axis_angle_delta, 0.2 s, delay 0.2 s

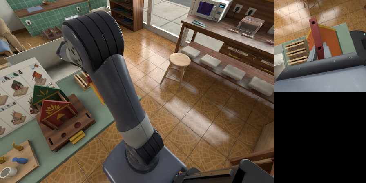R 510 -118 195, -2 -53 -85, -100 3 0, 22. Base. Camera -5 101 684, 43 -43 -79, -70 -71 0

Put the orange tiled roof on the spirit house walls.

position: 0.2 1.0 4.4; rotation: -0.03 0.00 1.00 6.0; gripper: 0.0
base: 0.0 0.0 0.0
